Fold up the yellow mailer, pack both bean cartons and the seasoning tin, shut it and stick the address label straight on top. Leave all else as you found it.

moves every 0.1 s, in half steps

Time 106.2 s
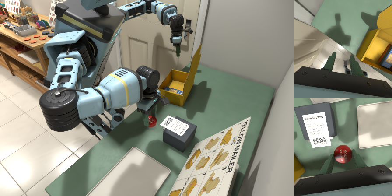C539 R508644401507600495450499414054e444585351 L555639545517598495477500403042e504578612

R549498619501496498500e627478538
R546500620501496498500e626482550
R549498619503496499500e620484561
R549498619502496501500e616490572
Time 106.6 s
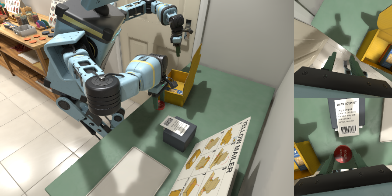C539 R518644427507600495452499412054e471581362 L555639545517598495477500403042e504578612

R549500619500496500500e610494583
R549500619501496498500e600496592
R549500619501494498500e588494596
R549500617e579498603
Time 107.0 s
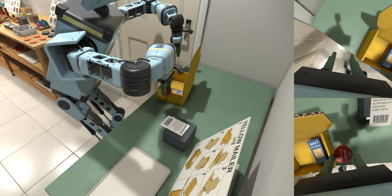C539 R528644453507600495455499411054e494580382 L555639545517598495477499403042e504578612

R551500618503496499500e568500607
R549504619503496499500
R549502617501496498500
R551500618501496498500
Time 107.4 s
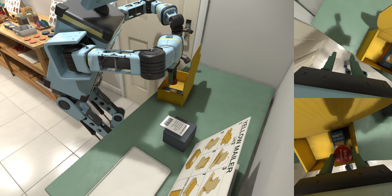C539 R539645479507600496457499410054e507581406 L555639545517598495477500403042e504578612

R552502616500496500500
R547502608500496500500
R531500565
R511500521
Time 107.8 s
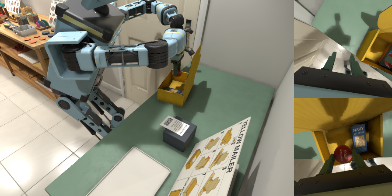C539 R547645498507600495459499409054e512583429 L555640545517598495477499403042e504578612

R503500497
hold
hold
hold
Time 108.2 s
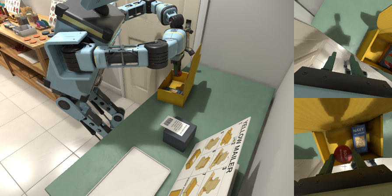C539 R547645497508600496459499409054e512583429 L555639545517598495477499403042e504578612

R515538493
R527576487
R521598491
R510594497
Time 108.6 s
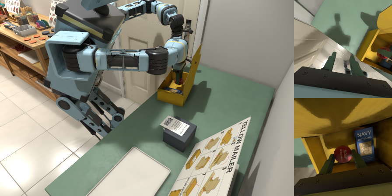C539 R551661496507600496459499409054e512591430 L555640545517598495477499403042e504578612

R501584498
R499564497501500498520
R500534500
hold
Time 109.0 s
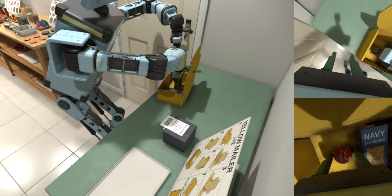C539 R551672495508600496459500409074e511599432 L555639545517598495477499403042e504578612

hold
R500500500
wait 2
R497446503 L512482490499472504503
R492390503e505432487 L527464480497446507500
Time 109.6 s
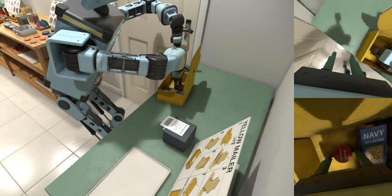C539 R551668496508600496459500409074e511597431 L556638545516599496485499401044e505578611

R487370495500506500500 L531454475497436507500
R479386481500518500500 L530456477497434507500
R468410456500542500500 L532458478497434507500
R459432429499566502500 L532458478497436507500
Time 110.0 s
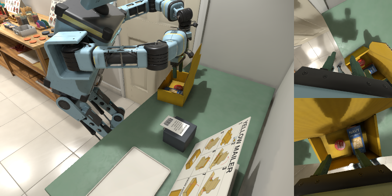C539 R546644491508600495445500416074e511582423 L563629540511599500533496406045e511573601

R454442414499576502500 L531456475497434507500
R451444411500578500500e473456415 L531456475497434507500e517470449
R451444411500578500500 L531460475497436507500e518472447
R454444412499578502500 L532464472498438506500
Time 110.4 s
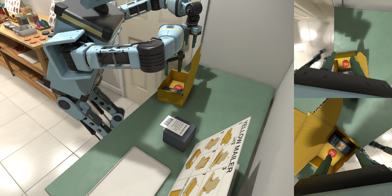C539 R536631472505600493409501459074e505573405 L570619534504600501574497433045e516567590

R461446412499580502500 L535476458498448506500
R478442417500578500470e455462432 L544476442499462504500
R513444415506576500500 L548494424499480502500
R553448417513570499500 L548506418
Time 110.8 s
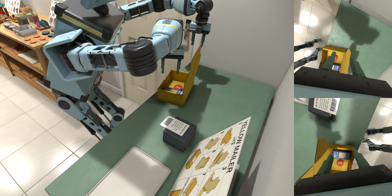C539 R532619454500600494401501516055e496566389 L578615522500600500591500458045e521567572

R590472434511552498500 L532510444
R604494458506530500500 L512504479
R568504485502512501500
R524502498
